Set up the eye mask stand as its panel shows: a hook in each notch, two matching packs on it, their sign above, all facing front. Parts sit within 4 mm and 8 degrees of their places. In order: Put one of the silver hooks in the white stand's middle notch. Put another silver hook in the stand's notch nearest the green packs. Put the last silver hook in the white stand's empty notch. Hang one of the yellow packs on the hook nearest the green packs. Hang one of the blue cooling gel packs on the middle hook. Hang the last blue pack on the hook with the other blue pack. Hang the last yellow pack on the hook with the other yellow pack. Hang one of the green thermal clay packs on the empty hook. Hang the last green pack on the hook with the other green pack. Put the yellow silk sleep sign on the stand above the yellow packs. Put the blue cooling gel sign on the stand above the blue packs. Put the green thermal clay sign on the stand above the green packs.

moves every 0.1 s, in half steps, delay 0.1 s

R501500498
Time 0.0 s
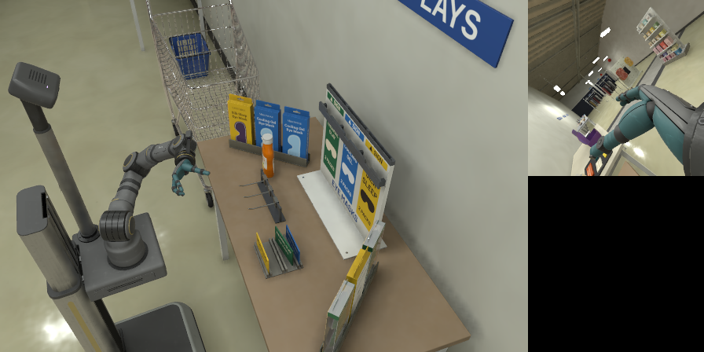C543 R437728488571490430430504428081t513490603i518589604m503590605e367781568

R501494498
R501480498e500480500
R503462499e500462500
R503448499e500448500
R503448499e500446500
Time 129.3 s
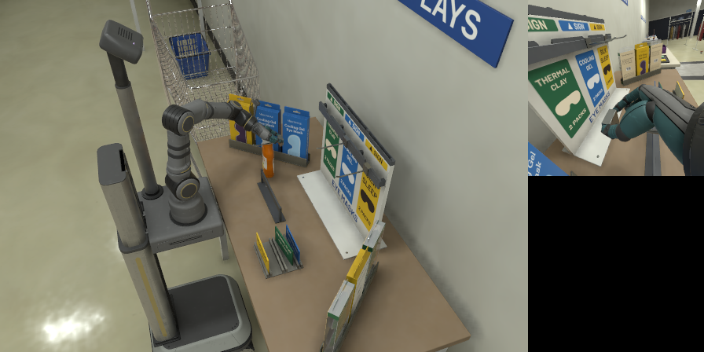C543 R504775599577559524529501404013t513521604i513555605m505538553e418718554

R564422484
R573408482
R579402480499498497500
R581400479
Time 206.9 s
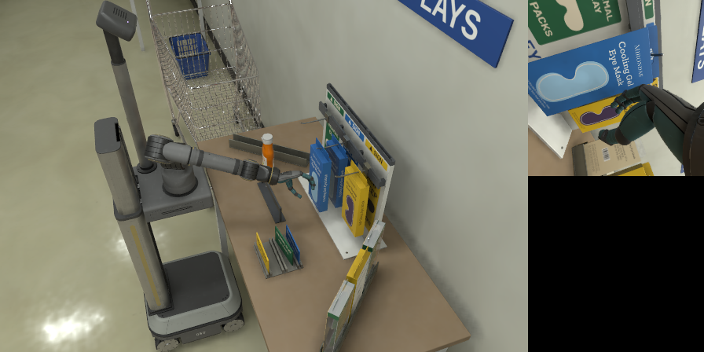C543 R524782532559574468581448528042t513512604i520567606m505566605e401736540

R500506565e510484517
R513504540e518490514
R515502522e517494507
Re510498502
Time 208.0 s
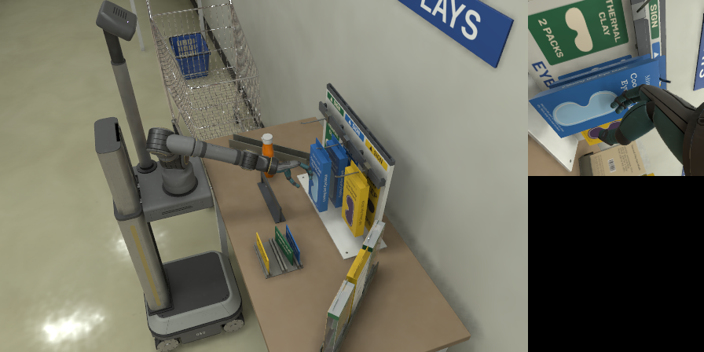C543 R524783545559574468580448528042t513512604i520567606m505566605e402733544

R514500504
R515500506
R515500506
hold
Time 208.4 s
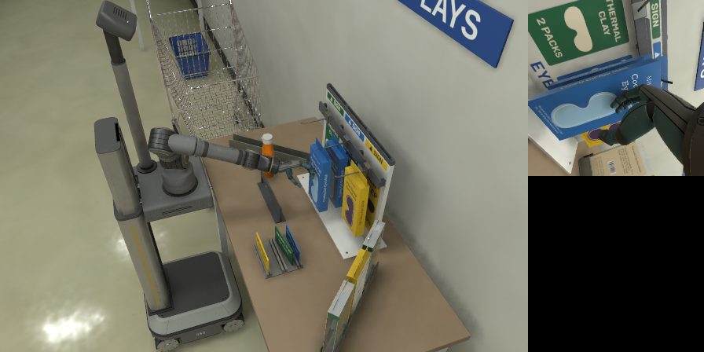C543 R526783546559574468581448528042t513512604i520567606m505566605e404733544

R507500503
hold
R504500502
R504500500
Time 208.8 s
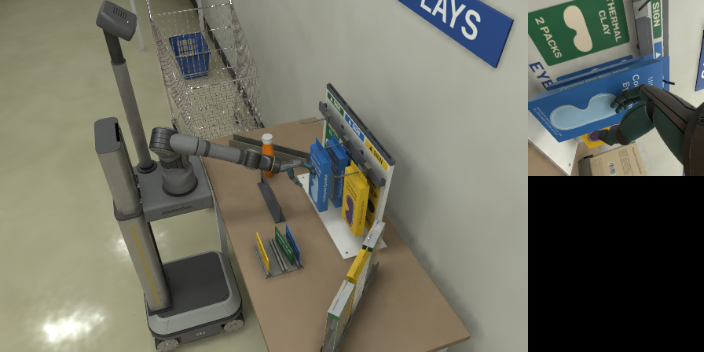C543 R527783546559574468581448528042t513512604i520567606m505566605e405733544

hold
hold
hold
R502500501
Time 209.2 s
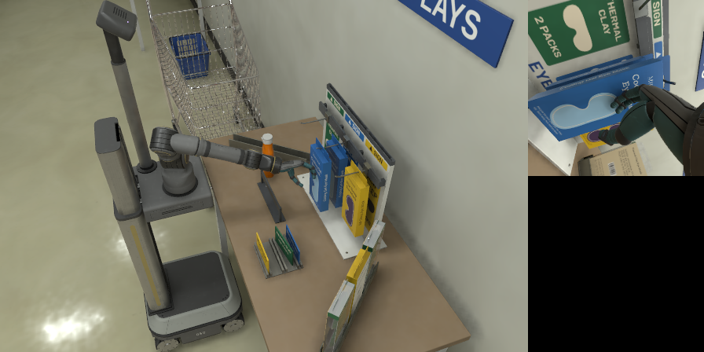C543 R527783546559574468581448528042t513512604i520567606m505566605e405733544

hold
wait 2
R492500499
R483498495
R467498490
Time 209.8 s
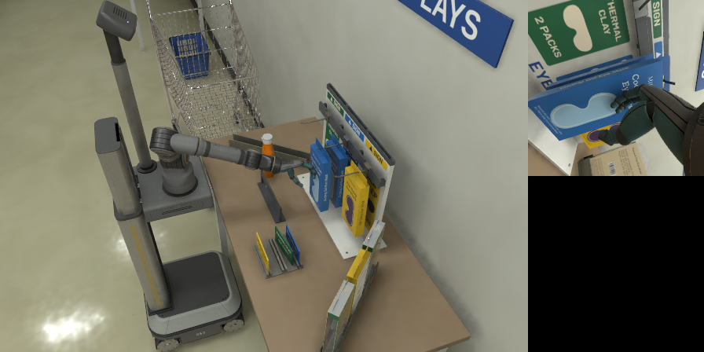C543 R527783546559574468581448528042t513512604i520567606m505566605e405733544

R458498486
R458500486
R464500489
R477500492
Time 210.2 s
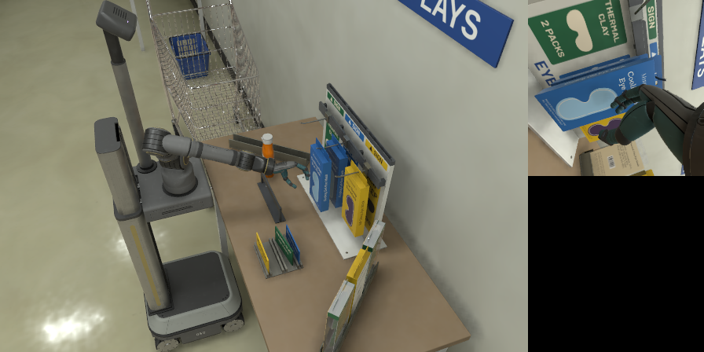C543 R520783544559574468580448528042t513512604i520567606m505566605e399733544

hold
hold
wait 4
R502502501
R505506504502498505500
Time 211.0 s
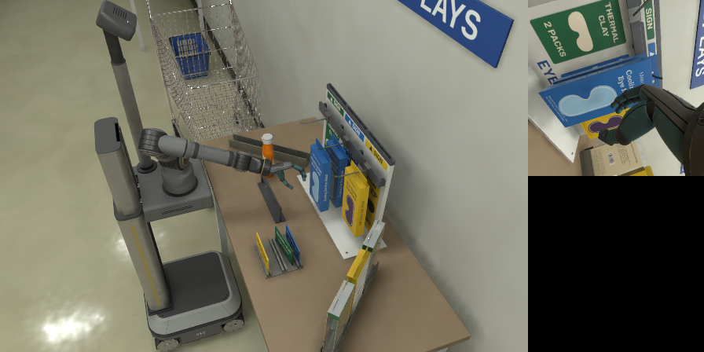C543 R518783543559574468580448528042t513512604i520567606m505566605e396733544

R509516508507494514500
R512524514511490524500
R512526518516488533500
R510518522521486542500
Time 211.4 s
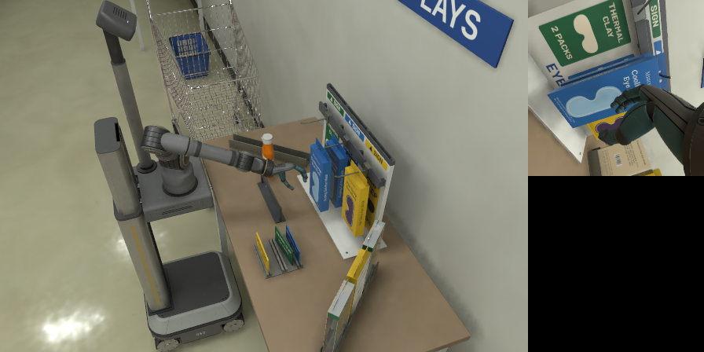C543 R519786545554580473584453529042t513512604i520567606m505566605e398732545

R504498526523488547500e551456579
R496466533524490550500e546456594
R486430542522494551500e536458607
R474392556519496547500e526462616
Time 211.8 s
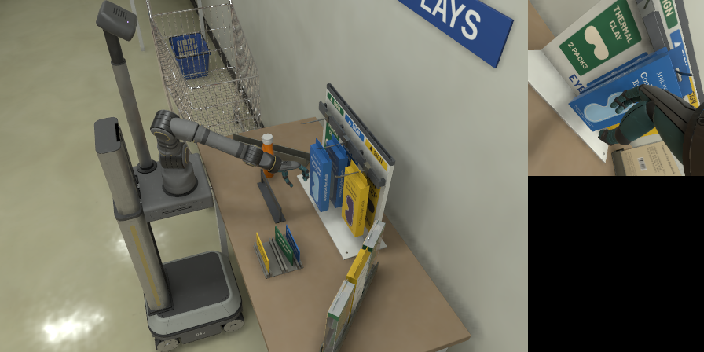C543 R519785549533594488591472530042t513512604i520567606m505566605e406725556

R461360570517498542500e510468618
R446340585514500534500e495474613
R433332595511500529500
R425342598508500523500
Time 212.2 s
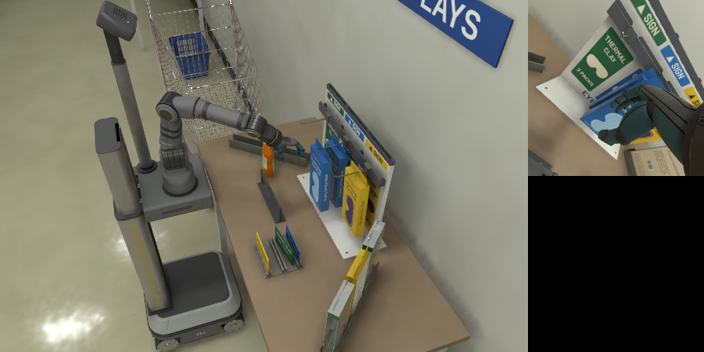C543 R512764561511599496595490530042t513512604i520567606m505566605e409720575

R423364591505498518500e473494571
R433396574503498512500
R452430551502498510500
R474462526
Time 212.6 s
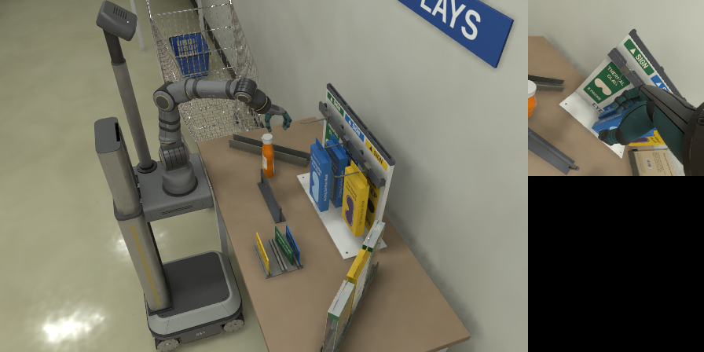C543 R500742575502600499595498530042t513512604i520567606m505566605e405718589

hold
hold
R501502498502500501500
R501502498
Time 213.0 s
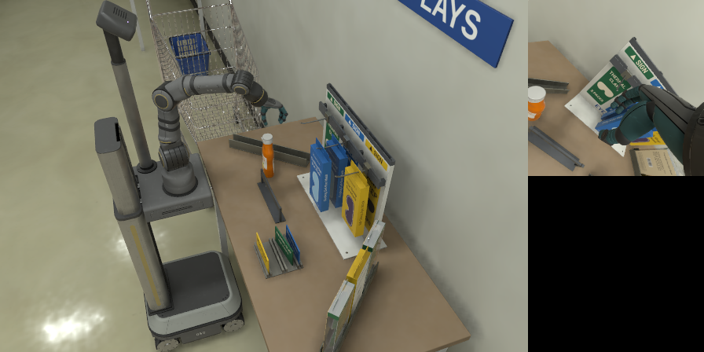C543 R497739577500600499595500530042t513512604i520567606m505566605e403718590

hold
B500498500
B499494500
R503500499 B498486500
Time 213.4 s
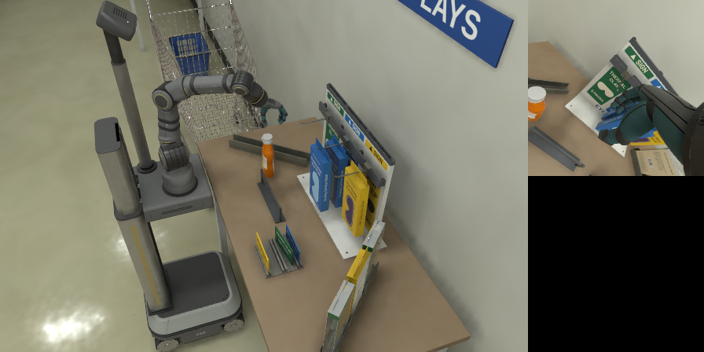C543 R497739577500600500595500530042t513512604i520567606m505566605e403718590

B496477500
B495469499
B494462499
B493455499
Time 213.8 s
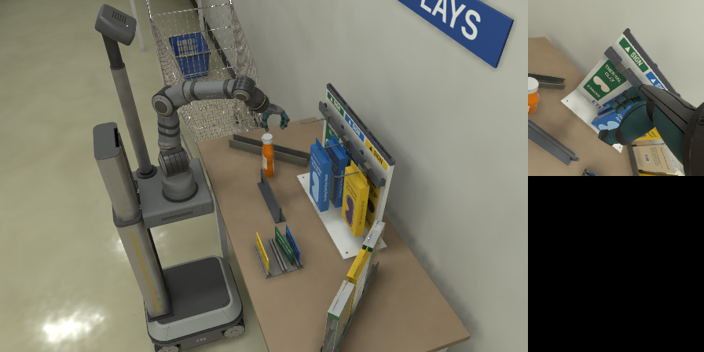C543 R499739567500600500596500530042t513512604i520567606m505566605e405718582

B492448500
B491443499
B491438499
B490433499
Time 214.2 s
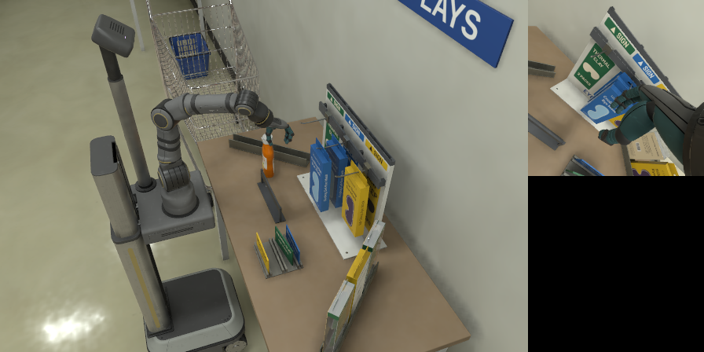C543 R502739545500600500596500529042t513512604i520567606m505566605e408718561

B489430500
B489427499
B489426499
B489425499
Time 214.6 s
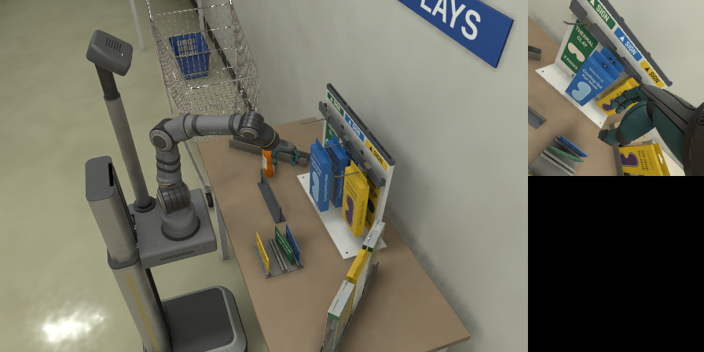C543 R506739516500600500596500529042t513512604i520567606m505566605e412718533

B488426499
B488427499
B489429499
B490432499
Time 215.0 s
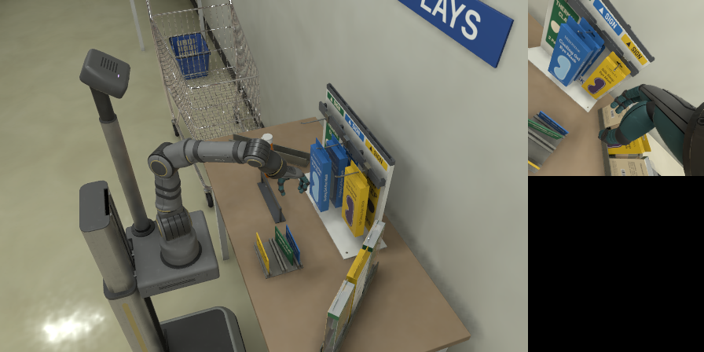C543 R510739485500600500596500529042t513512604i520567606m505566605e416718502

B490436499
B491441499
B492446500
B493453500
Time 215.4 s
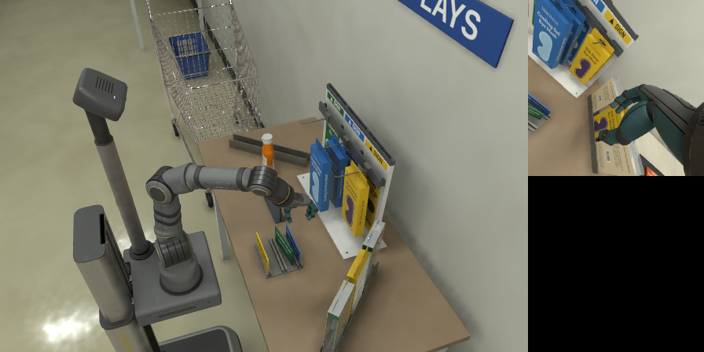C543 R514739458500600500596500529042t513512604i520567606m505566605e420718475

B494460500
B495467499
B496474499
B497482500
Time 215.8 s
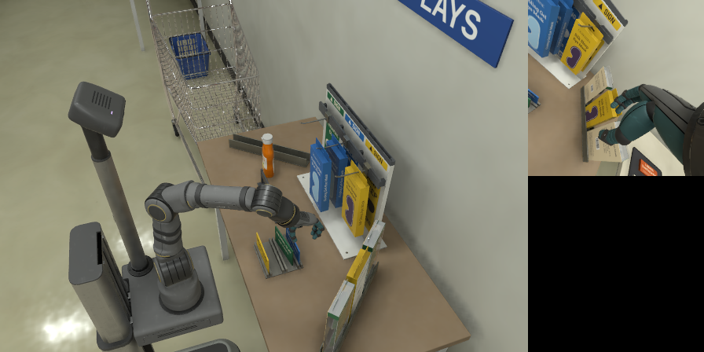C543 R517739442500600500596500529042t513512604i520567606m505566605e423718458

B498491500
hold
hold
hold
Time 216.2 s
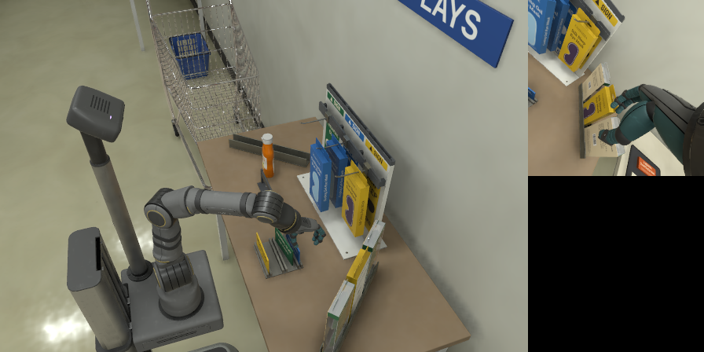C543 R517739439500600500596500529042t513512604i520567606m505566605e423718453

hold
Rm500501500
R507502499504504502500t500498501i500502500m500502500
R515506500510508502500
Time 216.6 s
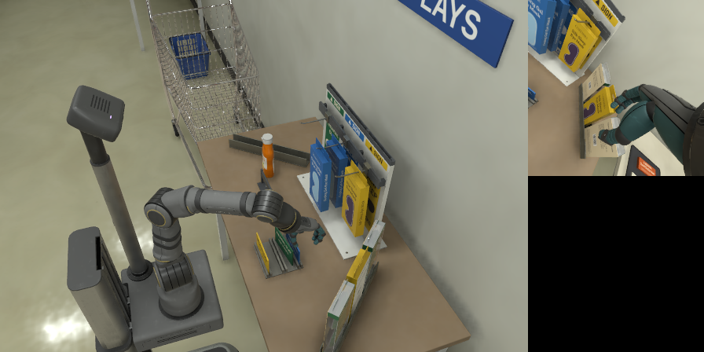C543 R517739439500600500596500529042t513512604i520567606m506567605e423718453

R529512499520514504500t500498500
R539518500525520507500m500501500
R546522498532526507500
R551526498534530506500
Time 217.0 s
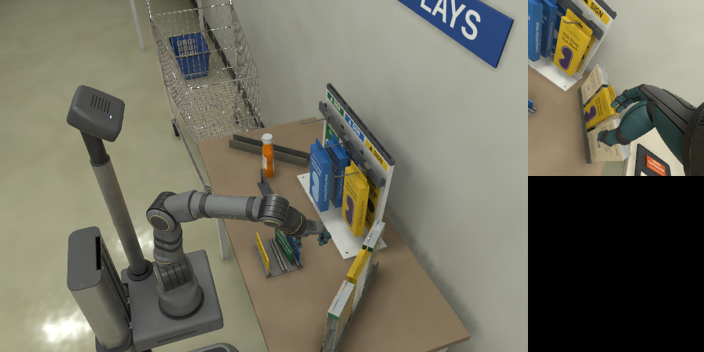C543 R521741440498599511598500521046t512510604i520569606m506568605e425718449

R553526499535532504500
R555528500536532503500
R557528499535532500500
R559530499531534498500
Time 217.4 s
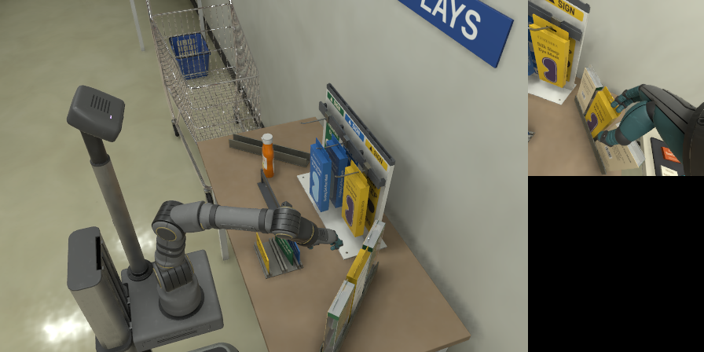C543 R529745440499595530600500503046t512510604i520569606m506568605e430719442

R565532502527538499500
R568534503520540498500
R573538503512544497500
R574540506505546498500
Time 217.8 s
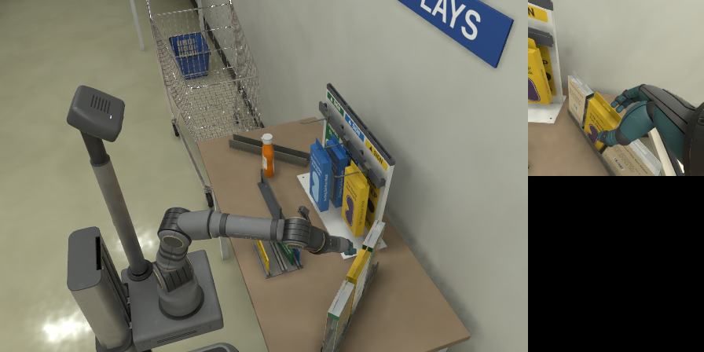C543 R540750441507590543598501482046t512510604i520569606m506568605e434721438

R574542506501546498500
R570540509499544497500
R559534506499536497500
R543524506499526497500
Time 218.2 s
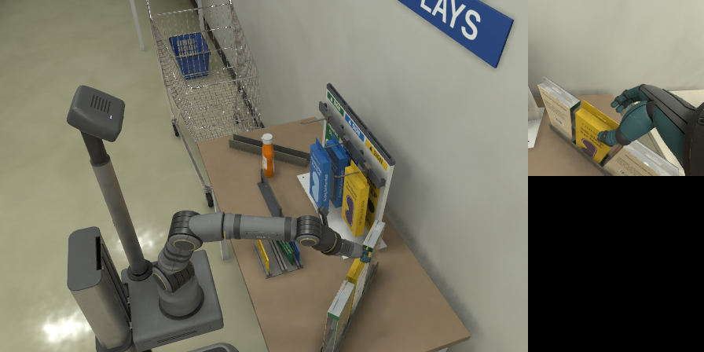C543 R552757441518589542591501459046t512510604i520569606m506568605e440722437

hold
R511506500500508500500
hold
hold
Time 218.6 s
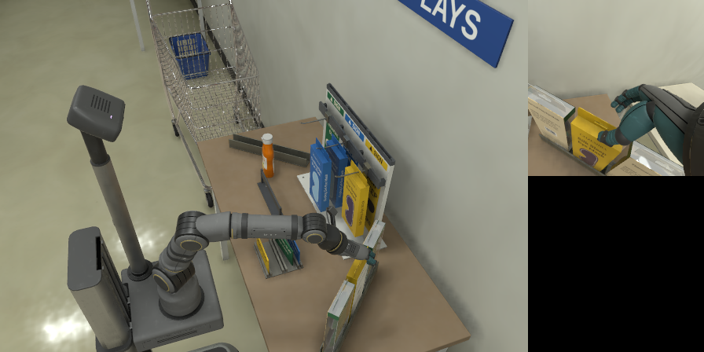C543 R556759442523589540587500451046t512510604i520569606m506568605e443724437

hold
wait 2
R500510500
R500522500
R500540500
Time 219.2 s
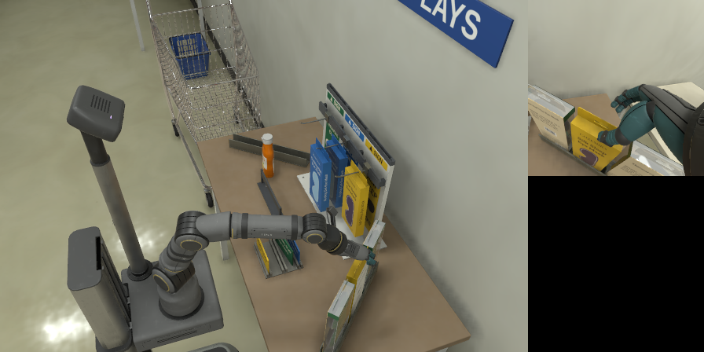C543 R556760442522589540587500450046t512510604i520569606m506568605e443724437

R500552500
R500558500
R500558500
R501550498
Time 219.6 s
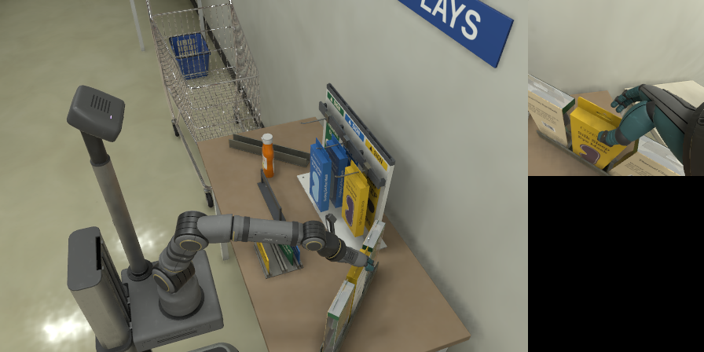C543 R556768442523589540587500450046t512510604i520569606m506568605e443724437

R501540498t500503500i500497500m500497500
R500524500t500505500i500495500m500495500
R500514500t500505500m500495500
R500506500t500505500i500495500m500495500
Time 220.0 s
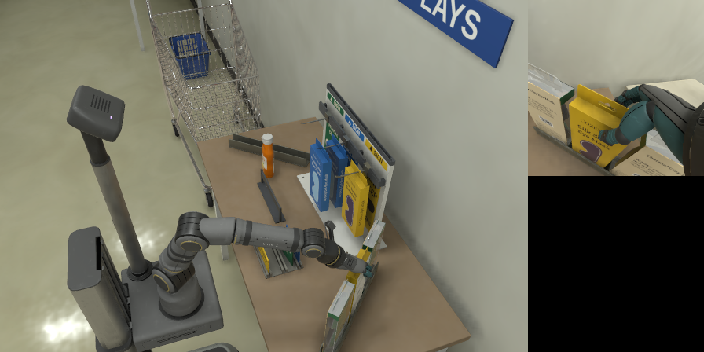C543 R556774442523589540587500450040t513512604i520565606m506565605e444724437

Rt500504500i500494500m500495500
Rt500504500i500494500m500495500
Rt500504500i500494500m500495500
Rt500499500i500498500m500495500
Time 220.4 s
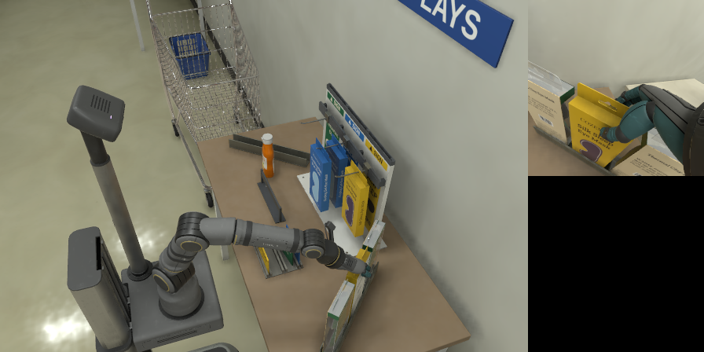C543 R556775442523589540587500450031t513516605i520559606m506560606e444724437

Rt500503499i500497499m500499499
Rt501509499i499496499m500498499
Rt501515497i499494498m500496498
hold
Ri499493498m499494498
hold
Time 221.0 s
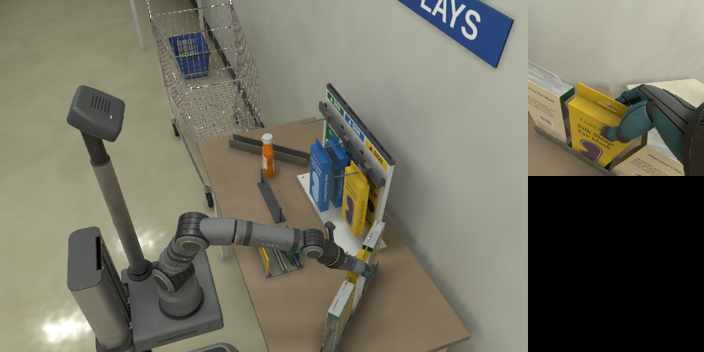C543 R556775442522589540587500450028t513518604i520559605m506559605e444724437

Ri499492499
R500494500
R500484500
R500466500
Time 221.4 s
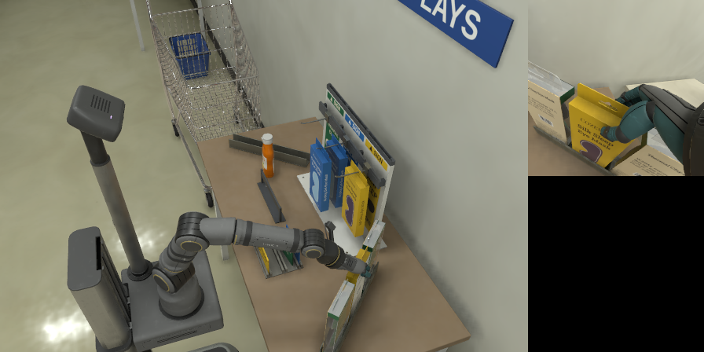C543 R556775442523589540587500450028t512517604i520558606m505559605e444724437

R500444500
R500426500
R500416500
R483416508500494500500
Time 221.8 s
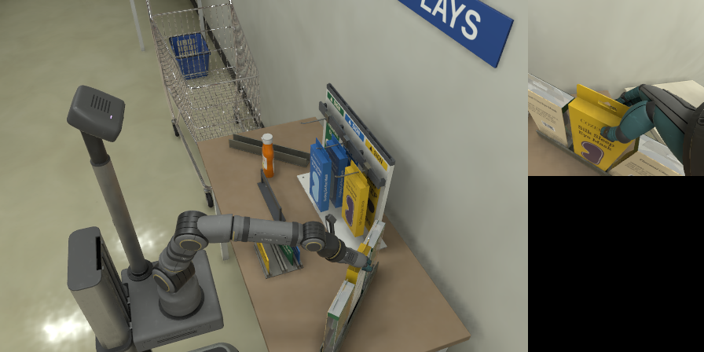C543 R556766442523589539587500450028t512517604i520558606m505558605e443724437

R456424520500484500500
R428438541500472500500
R408452561500464500500
R409466580500458500500
